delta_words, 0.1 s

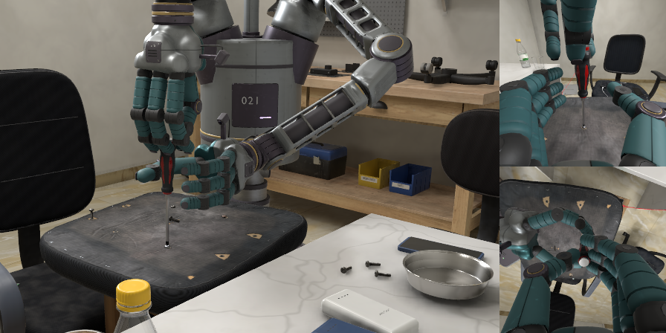R -152 255 1224, 0 100 -1, -42 -1 -91, 18, tips 0 -21 231, 37 7 232, 0 25 234, -37 21 234. L -162 347 1238, -61 1 -80, -80 0 61, 104, tips 0 73 232, 37 -56 235, 0 -59 235, -37 -55 235. Camera 461, 0 25 97, 100 -1 0

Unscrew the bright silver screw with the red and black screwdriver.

R right 1 down 2 away 8 ccw 27 close 15t500510496i500500500m500494498r500493498 L right 0 close 20t500489500i500512500m500512500r500512500
